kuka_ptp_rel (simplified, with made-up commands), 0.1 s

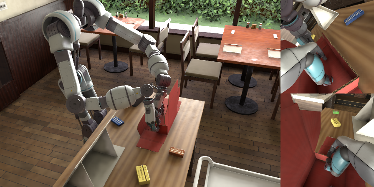R joints 36 29 -30 95 6 -97 124, 722 -309 43, 39 19 -90, -1 -98 -21, 0, tips 23 49 132, 27 69 134, 9 56 79. L joints 72 15 -85 74 83 -44 -50, 687 -174 22, 21 -3 -98, 11 99 -1, 48, tips 18 -11 152, 20 -105 154, 8 -54 91. Torso joints 551. Base. Camera 1056 -1509 1111, -30 78 -54, 94 35 -1

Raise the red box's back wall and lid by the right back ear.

R: GRIP(0.4)
L: PTP_REL {A1 0.05, A2 0.01, A3 0.00, A4 0.03, A5 -0.02, A6 -0.01, A7 0.04}
L: GRIP(50.9)
